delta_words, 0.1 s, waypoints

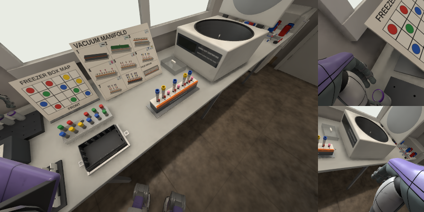R 397 130 104, 0 100 0, 21 0 98, 96, tips 15 -12 123, 21 106 124, 4 106 125, -13 107 122. L -676 388 255, 0 100 0, 4 0 -100, 36, tips 14 -21 125, 24 -72 125, 6 -72 126, -10 -40 66. Base. Head 12 54. Camera 1244, 0 81 58, 100 0 0

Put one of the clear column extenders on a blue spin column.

R away 1t500500500i500500500r500500500 L right 1 down 3 tipaway 0t500500500r500500499 B500500500 E501500
